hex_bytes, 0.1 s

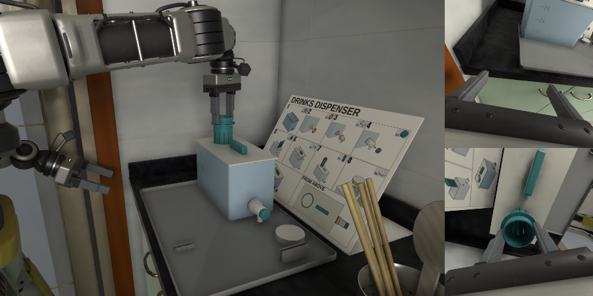R 1 158 813, 0 100 -1, -61 -1 -80, 53. L -326 325 766, 86 45 25, 28 0 -96, 110. Base. Camera 1205, 0 29 96, 100 1 0

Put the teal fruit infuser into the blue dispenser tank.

7FD8008A78008008009C0800800800800800800000800800800
